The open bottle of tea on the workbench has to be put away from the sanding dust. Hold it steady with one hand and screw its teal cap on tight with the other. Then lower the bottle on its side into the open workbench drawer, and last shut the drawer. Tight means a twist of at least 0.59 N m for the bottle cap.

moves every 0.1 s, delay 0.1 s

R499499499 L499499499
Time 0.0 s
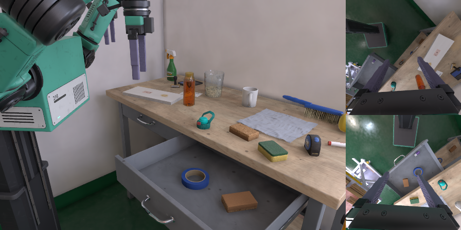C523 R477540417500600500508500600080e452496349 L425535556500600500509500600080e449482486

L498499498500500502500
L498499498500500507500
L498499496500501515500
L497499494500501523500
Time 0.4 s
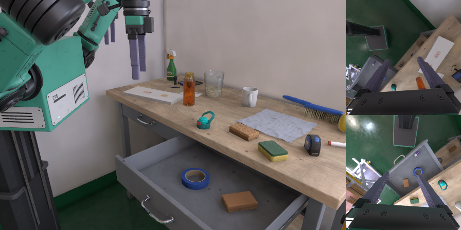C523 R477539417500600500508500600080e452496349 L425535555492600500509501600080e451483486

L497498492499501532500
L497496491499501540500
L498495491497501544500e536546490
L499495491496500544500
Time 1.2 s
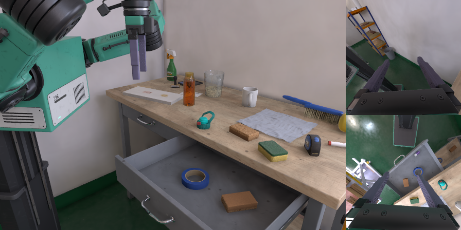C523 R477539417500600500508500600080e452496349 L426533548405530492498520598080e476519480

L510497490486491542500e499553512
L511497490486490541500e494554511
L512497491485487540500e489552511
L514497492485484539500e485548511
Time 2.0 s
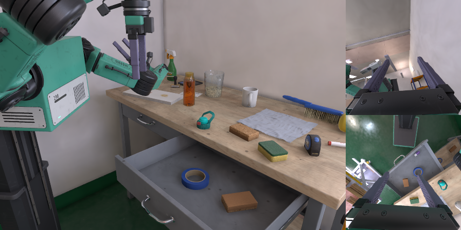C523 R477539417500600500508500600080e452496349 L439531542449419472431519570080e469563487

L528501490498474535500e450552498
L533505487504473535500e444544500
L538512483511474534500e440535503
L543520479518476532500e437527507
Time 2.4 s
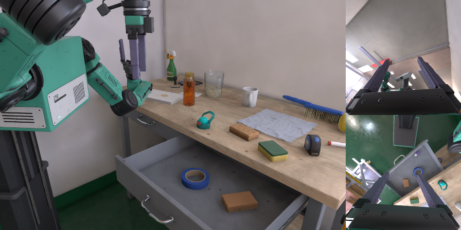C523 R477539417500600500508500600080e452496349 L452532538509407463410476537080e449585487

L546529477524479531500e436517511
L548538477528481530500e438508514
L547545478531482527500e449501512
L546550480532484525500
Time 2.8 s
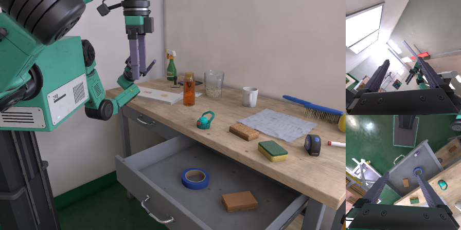C523 R477539417500600500508500600080e452496349 L473546528559441445426433493080e422593491

L545553483532485524500
L544554486532486522500
L541554487532486520500
L539553486532487518500
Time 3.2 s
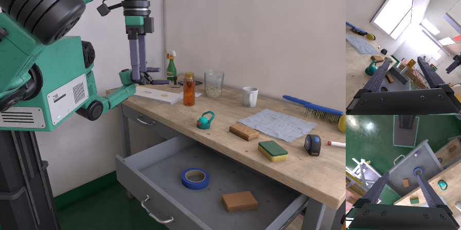C523 R477540417500600500508500600080e452496349 L492570522583492445457428446080e411592493

L537552485532488517500e492503488
L536550484532488515500e495504485
L534549482534488513500e493504481
L529546479536487512500e490504476
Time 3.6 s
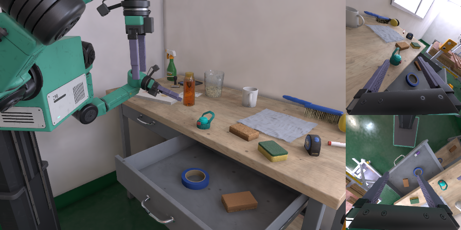C523 R477540417500600500508500600080e452496349 L508593515588535467484456412080e407593488

L521535480533488509500e490503475
L513522483526490505500
L507510489516493502500
L503502495
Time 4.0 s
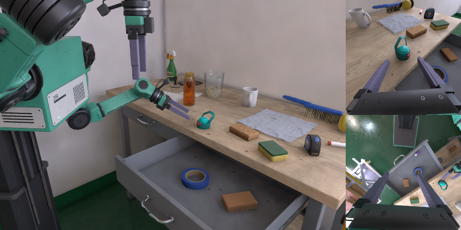C523 R477539417500600500508500600080e452496349 L516608508585553500502497400080e402595478

hold
L500499501500500500500
hold
hold
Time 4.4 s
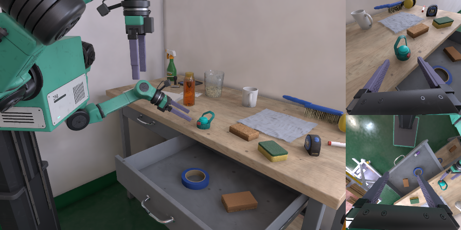C523 R477539417500600500508500600080e452496349 L517608507585553503504500400080e402595476

L503501500500501500500
L509504502500503500500
L516508502500504500500
L521513502500503500500
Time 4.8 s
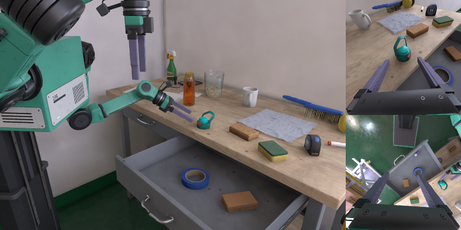C523 R476539417500600500508500600080e452496349 L520610508585553501501500400080e404595478

L523514500
L522513499
L520512498
L516509499
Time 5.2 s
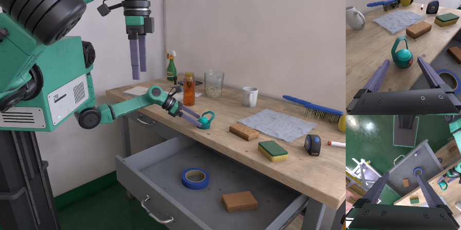C523 R477540417500600500508500600080e452496349 L530616508585553499499500400080e412595481

L511506500
L506504500
L503501499
L500500499
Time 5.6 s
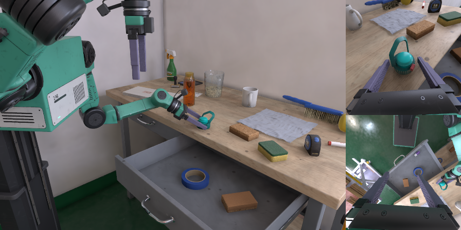C523 R477539417500600500508500600080e452496349 L535619508585553499499500400080e417595482

hold
L499499499500500500460
L499499499500500500460
L499499500500500500460
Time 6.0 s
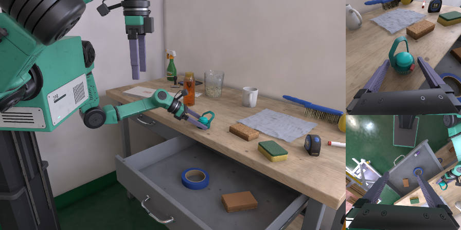C523 R477539417500600500508500600080e452496349 L535619508585553499499500400065e417595482

L499499500500500499460
L499499500500500499490
L499499499500500500490
L499499499500500500490
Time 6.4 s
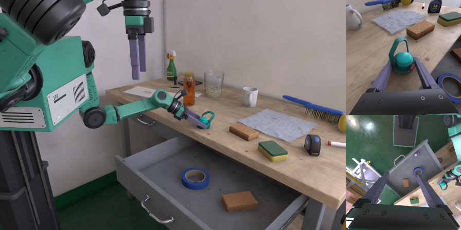C523 R477539417500600500508500600080e452496349 L535619508585553499499500400059e417595482

hold
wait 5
L498498499
hold
hold
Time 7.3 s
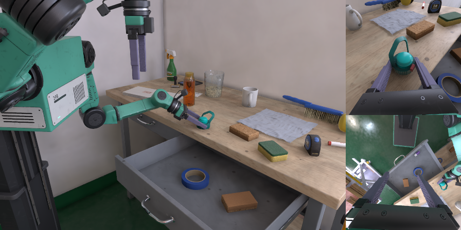C523 R477540417500600500508500600080e452496349 L535619508585553499499500400059e417595482

L499497499
L499488499e504500498
L498478502e505500501
L497467511500499501500e507498508
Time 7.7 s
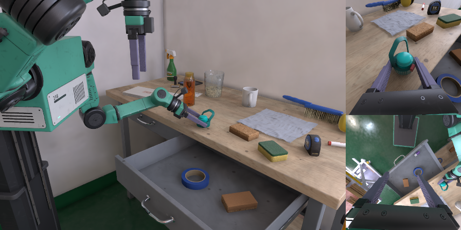C523 R477539417500600500508500600080e452496349 L535616508585553499499500400059e417596482

L495460523500498500500e509496516
L493458534500497500500e511495521
L492458540500496500500
L492458542500496500500
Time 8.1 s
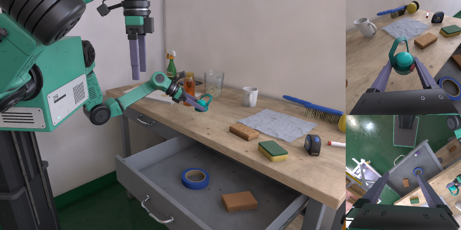C523 R477540417500600500508500600080e452496349 L533600519585553502503500400059e420594487

L492459542500496500500
L492459542500496500500
L492458542501495500500e516483526
L491460542501495499500e515482524
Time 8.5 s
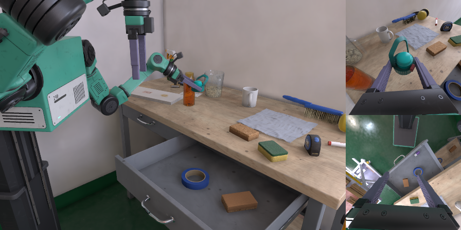C523 R477539417500600500508500600080e452496349 L530582538584554507508499400059e426589500

L491465543500495499500e513481524
L491474543500494500500e510481522
L491483543501493500500e507483518
L491493544501493500500e504487513
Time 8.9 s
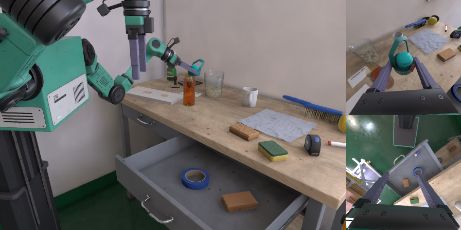C523 R477539417500600500508500600080e452496349 L526570557583554513516499401059e432581510

L491499543501492500500
L492502537501493500500
L493503530501494500500
L495502521500496500500
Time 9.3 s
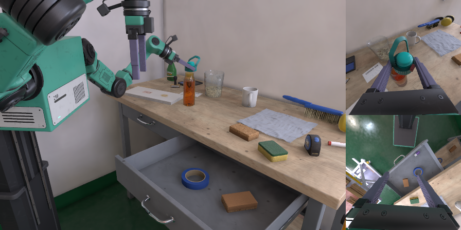C523 R477539417500600500508500600080e452496349 L523570575582553521525500403059e433575515

L496500512500497500500
L497500504
L498499500
hold
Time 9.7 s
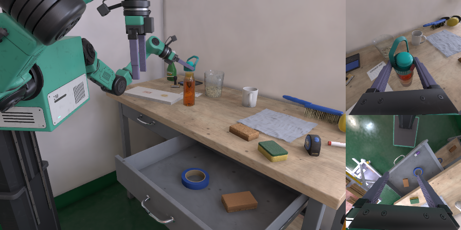C523 R477539417500600500508500600080e452496349 L522570580581554524529500404059e433574517

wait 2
L499499499
L499501499
L499502499
L499503499
L499504499
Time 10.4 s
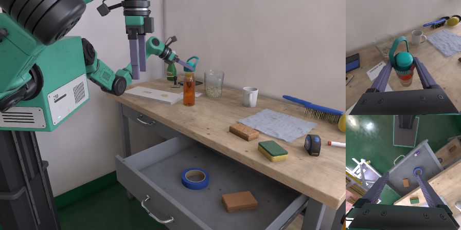C523 R477539417500600500508500600080e452496349 L523571580581554524529500404059e433574517

L499504499
L499504499
L498504499
L498503499
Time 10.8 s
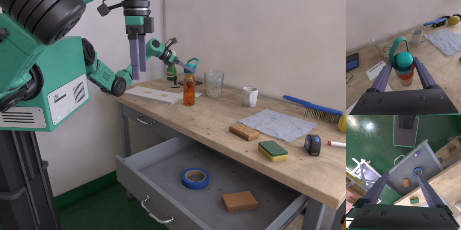C523 R477539417500600500508500600080e452496349 L523573580581554524529500404059e432575516

L499503499
L499503499
hold
hold
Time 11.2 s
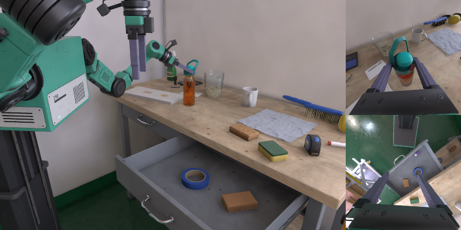C523 R477539417500600500508500600080e452496349 L523576580581554524529500404059e432575516

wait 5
L498500498
L498502498
L499505499
L499507499500500500521e503504495
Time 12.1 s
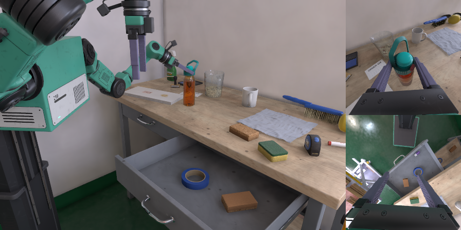C523 R477539417500600500508500600080e452496349 L522576580581553524529500404059e432576515

L499505499e503503495
hold
hold
L499499499500500499500
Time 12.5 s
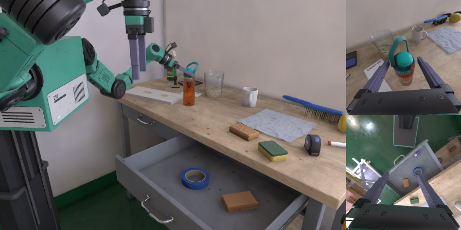C523 R477539417500600500508500600080e452496349 L522579580581554524529500404080e432577514

L499501499501500497500
L500505499502500494500
L502511499503500489500
L503517500505500484500
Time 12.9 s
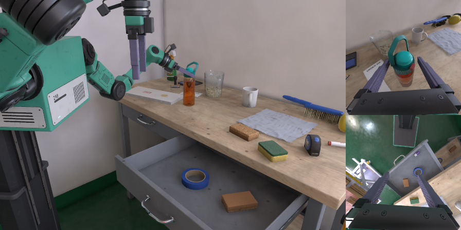C523 R477539417500600500508500600080e452496349 L523580580583550525529500404080e432579512

L504522501507500480500
L504526501507500477500
L502525501506499478500
L501521501506499482500
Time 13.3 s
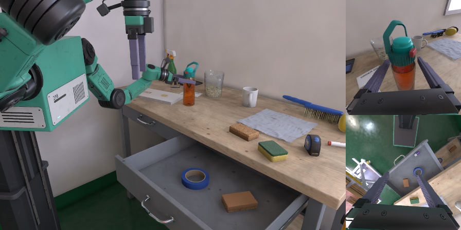C523 R477539417500600500508500600080e452496349 L525589580594522527528499404080e434586501

L501514500505499487500
L501507499503499492460
L500502498502500497460
L499499499501500499460
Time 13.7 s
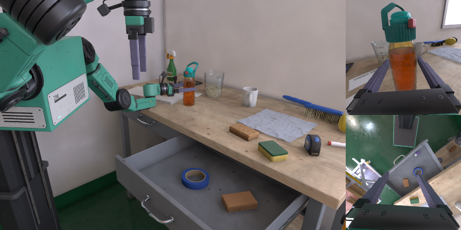C523 R477540417500600500508500600080e452496349 L526597581596501529529499404080e440585498

L498498499500500500460
L499498499500500500490
L499498499500500500490
L499498499500500500490
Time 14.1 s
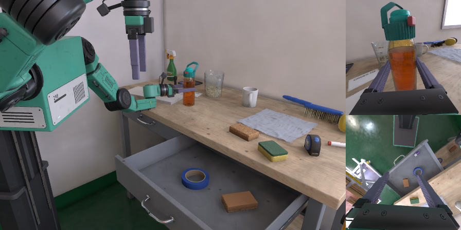C523 R477539417500600500508500600080e452496349 L526597581596500529529500404065e440585498

hold
hold
hold
hold
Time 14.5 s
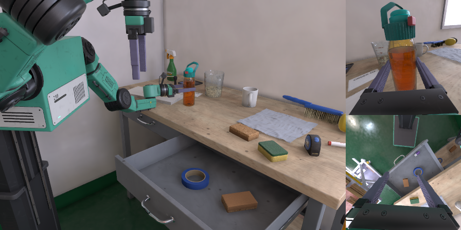C523 R477539417500600500508500600080e452496349 L526597581596500529529500404065e440585498

R499500499500499500500 L499495499
R500501499500497500500 L499490499
R501501499500495500500 L499482499
R501501499501492499500 L498477497
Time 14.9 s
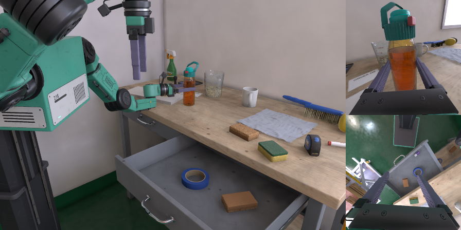C523 R477540417500600500506500600080e452497349 L526596581596501529529500404065e440585497

R502502499501489499500 L497475489501502499500e499504493
R503504499500486500500 L497479479501504499500
R505505499500483500500 L497486464500507499500
R507506501500480500500 L497494451500509499500
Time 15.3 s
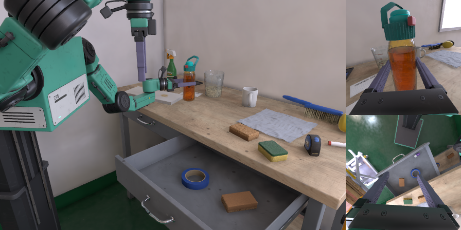C523 R479541418500600500491500600080e454499349 L525588577596501527527500404065e438588494

R508507501500478500500 L496497445501510499500
R508507501500476500500 L496497444501511499500e489509474
R508507501501475499500 L496497444500512499500e490507474
R508507501501475499500 L496497445500512499500e489506475
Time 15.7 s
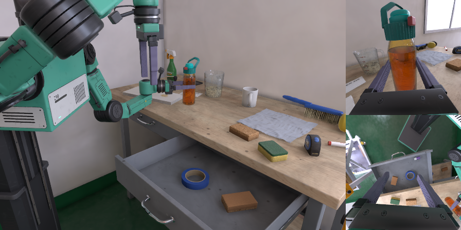C523 R483544419499600500459500591080e458503351 L524587555599501513513500401065e432593483

R508507501500475499500 L495498445500511499500e488505476
R509507502500475500500 L495498445500511499500e488503476
R509507502500475500500 L495498445500511499500e488502476
R508507501500475499500 L496498444501512499500e488501477
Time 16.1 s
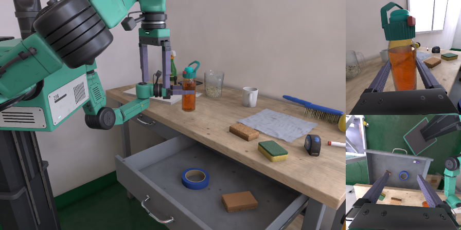C523 R487547420499600500428500570080e461507353 L523587532600501497497500400065e427595472

R508507501500475499500e503504504 L495497444501512499500
R509507501501475499500e500498504 L495497444500511500500e479500485
R509507502501475500500e501500505 L495498445500511500500e470500493
R508506502500475500500 L494500445500511499500e467500500
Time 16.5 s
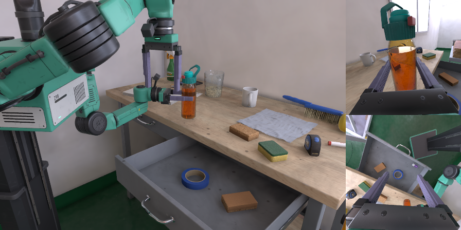C523 R492551421500600500408500538080e462508355 L521587509598501481481500402065e420596462

R508507502500475499500 L494503445500511499500e468499503
R509507502500475499500 L494505446500511499500e471497506
R509507502500475499500 L494507446500512499500e474496510
R509507502501475499500 L494509446500511500500e478496511
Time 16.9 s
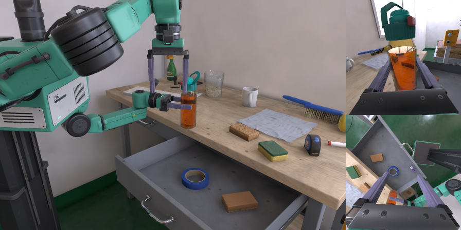C523 R496554423499600500400499502080e464511357 L520588486594500467467500406065e406595462

R509507501501475500500 L494510446500511500500e483497509
R508507501500475500500 L494510446500511500500e489498505
R508507502500475499500 L494510447500511500500e494498500
R508507502500475499500 L493510447500511500500e496499503
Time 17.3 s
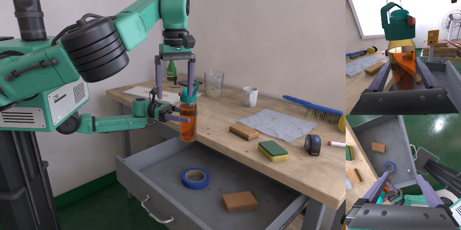C523 R501558424499600500406499465080e466515360 L518593463588500452452500412065e398593465

R509507502500475499500 L493510447500511500500e499500502
R509506502500476500500 L493511448500510500500
R508506502500477500500 L494509452500510500500
R507506502501479499500 L494508456500509500500
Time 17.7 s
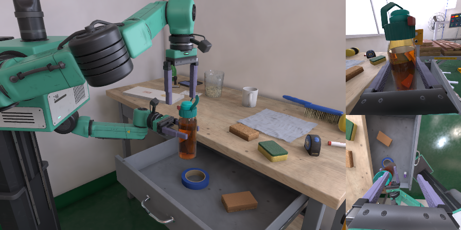C523 R505561425499600500426499433080e467517363 L515598441579500439439500421065e397593464

R506505502501482499500 L495506465501507499500e506502500
R504503501500485500500 L496504473500505499500e505502506
R503502501500488500500 L496502482500504500500
R502502502500490499500 L497500490
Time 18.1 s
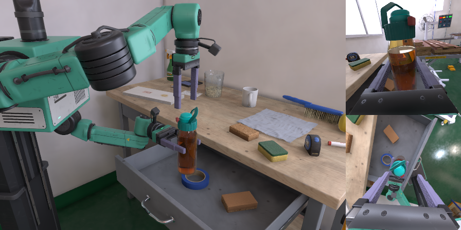C523 R509564426499600500447500415080e468520365 L514601425572500431431500428065e399593464

R501501501500494499500 L498500496500501500500
R500500500500497500500 L498499498
R499500499500498500500
hold
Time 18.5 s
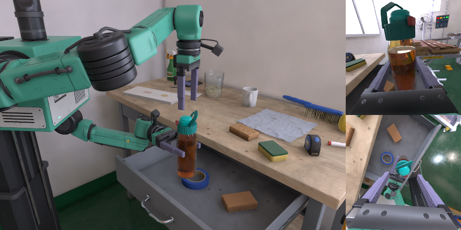C523 R510564426500600500456500410080e468520366 L514602422571500429429500429065e399594464

hold
hold
hold
L499498500
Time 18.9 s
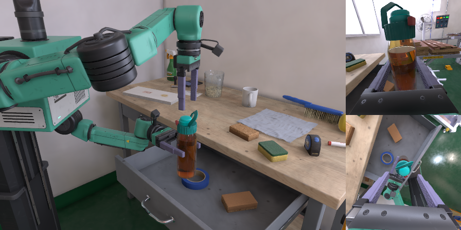C523 R510565426500600500457500410080e469520366 L514602422571500429429500429065e399594464

R497498499
L499498501
hold
hold
